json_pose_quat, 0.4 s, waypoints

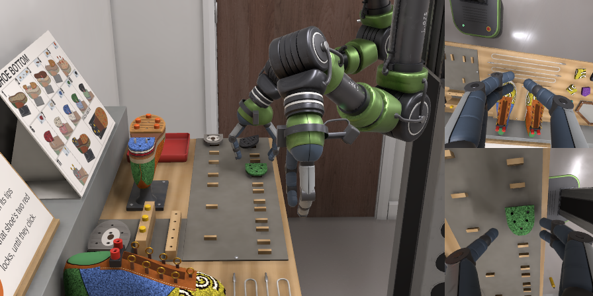R 341 -93 59, -1 -1 -100, -100 1 1, 69, tips 0 -44 146, 12 42 147, -12 42 147. L 300 487 241, 0 0 -100, -4 100 0, 15, tips 0 17 146, 12 -16 146, -12 -16 146. Base. Camera 424 1307 710, 0 -91 -41, -100 1 -1
{"right": {"position": [0.341, -0.093, 0.059], "rotation": [0.004, 0.702, -0.712, 0.001], "gripper": 0.069, "thumb": [0.000, -0.044, 0.146], "index": [0.012, 0.042, 0.147], "middle": [-0.012, 0.042, 0.147]}, "left": {"position": [0.300, 0.487, 0.241], "rotation": [0.001, 0.019, -1.000, 0.000], "gripper": 0.015, "thumb": [0.000, 0.017, 0.146], "index": [0.012, -0.016, 0.146], "middle": [-0.012, -0.016, 0.146]}, "base": [0.000, 0.000, 0.000]}

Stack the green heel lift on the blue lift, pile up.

{"right": {"position": [0.337, -0.093, 0.019], "rotation": [0.002, 0.704, -0.710, 0.000], "middle": [-0.012, 0.043, 0.147]}, "left": {"position": [0.301, 0.487, 0.241], "gripper": 0.016, "thumb": [0.000, 0.016, 0.146], "middle": [-0.012, -0.015, 0.146]}}
